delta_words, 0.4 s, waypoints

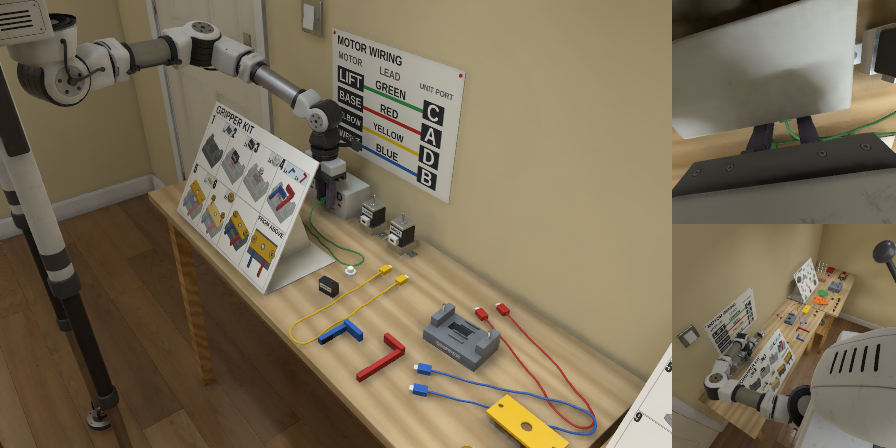R -28 726 1210, 0 100 1, 61 1 -79, 30. Base. Camera 766, 0 55 83, 100 0 0

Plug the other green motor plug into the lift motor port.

R left 7 up 33 near 1 ccw 8
